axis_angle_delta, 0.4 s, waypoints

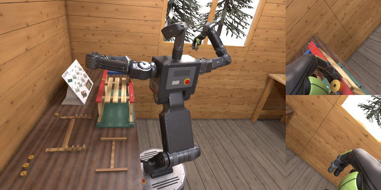R 360 -404 478, 0 0 -100, 98 -18 0, 34, tips 15 22 125, 24 71 126, 6 72 126, -10 40 66, -22 39 60. L 381 183 220, 1 0 -100, -86 51 -1, 22, tips 14 -29 124, 24 -64 126, 6 -67 125, -10 -41 65, -21 -39 60. Base. Camera -917 616 831, 80 -35 -48, -36 -93 7

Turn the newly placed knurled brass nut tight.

right position: 0.0 0.0 0.0; gripper: 3.5; thumb: 0.0 0.0 0.0; index: 0.0 0.0 0.0; middle: 0.0 0.0 0.0; ring: 0.0 0.0 0.0; little: 0.0 0.0 -0.1
left position: 0.0 0.1 0.0; rotation: 0.01 0.01 -1.00 8.1; gripper: 0.5; thumb: 0.1 -0.8 -0.2; index: -0.1 0.5 -0.1; middle: 0.0 0.6 -0.1; ring: 0.0 0.0 -0.3; little: 0.1 -0.1 -0.4
